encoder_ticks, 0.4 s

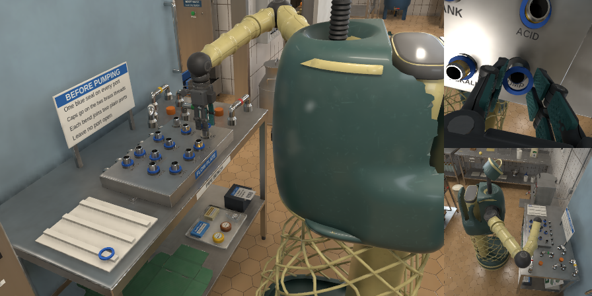R joints 110 67 65 137 91 80 -101, 505 -266 102, -1 0 -100, -19 -98 0, 38. Torso joints 629. Base. Camera 51 925 750, 27 -81 -51, -96 -28 -6
3303,2812,2784,3602,3084,2960,894,38,629,0,0,2048

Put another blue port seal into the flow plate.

3291,2806,2773,3599,3067,2946,899,35,629,0,0,2048
